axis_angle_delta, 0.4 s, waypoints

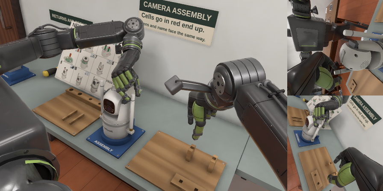R 437 -160 237, 0 -1 -100, 68 73 0, 24, tips 15 20 125, 15 74 126, 6 44 74, -10 41 66, -21 39 59. L 448 73 205, 1 -65 -76, 100 1 0, 13, tips 17 -27 124, 15 -67 125, 7 -44 67, -10 -41 60, -21 -39 54. Base. Camera 26 -361 608, 61 56 -55, 71 -70 7

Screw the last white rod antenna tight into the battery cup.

right position: 0.0 0.0 0.0; gripper: 2.4; thumb: 0.0 0.0 0.0; index: 0.0 0.0 0.0; middle: 0.0 0.0 0.0; ring: 0.0 0.0 0.0; little: 0.0 0.0 0.0
left position: 0.0 0.0 0.3; gripper: 1.2; thumb: -0.1 0.0 0.1; index: 0.0 0.0 0.0; middle: 0.0 0.2 0.4; ring: 0.0 0.1 0.5; little: 0.0 0.1 0.4
base: 0.0 0.0 0.0
